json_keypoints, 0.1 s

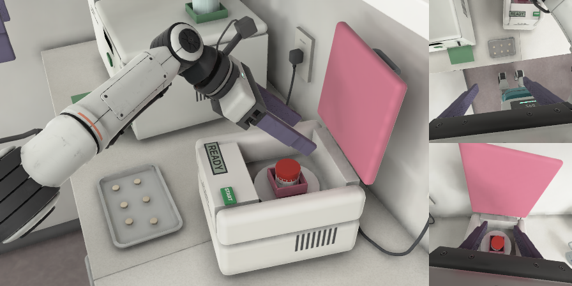R 761 -58 219, 71 -20 -67, -23 -97 5, 74. L 349 132 408, 0 0 -100, 0 -100 0, 128. Camera 416 -592 720, 26 72 -64, 93 -37 -4
{"right": {"points": [675.6, -34.0, 299.9, 771.8, -12.8, 216.9, 750.0, -104.0, 221.4]}, "left": {"points": [348.5, 132.0, 528.4, 348.6, 57.9, 408.4, 348.5, 205.9, 408.3]}}

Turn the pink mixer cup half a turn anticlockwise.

{"right": {"points": [675.3, -33.7, 299.7, 772.0, -13.2, 217.0, 749.7, -104.2, 221.6]}, "left": {"points": [348.5, 131.8, 528.4, 348.5, 57.7, 408.5, 348.5, 205.7, 408.4]}}
